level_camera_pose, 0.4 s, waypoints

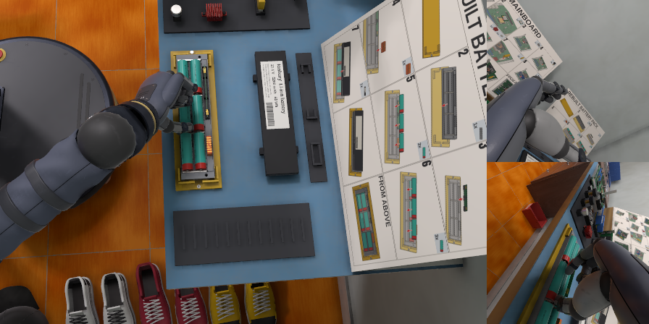R -47 774 317, 56 83 5, -7 -1 100, 21, tips 13 20 124, 14 70 125, 7 44 75, -10 40 66, -22 39 59. L -56 460 601, 48 -7 -87, -87 -3 -48, 96, tips 15 12 123, 21 -106 124, 4 -106 125, -13 -107 122, -28 -104 102. Base. Camera 808, 6 96 28, 100 -7 0
R488693329556583505493499600021t500500500i500500500m500500500r500500500l500500500 L486615400548493413413497452096t500500500i500500500m500500500r500500500l500500500 B500500500

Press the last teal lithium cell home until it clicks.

R487690330554584504492500600024t506501501i501509501r500500501
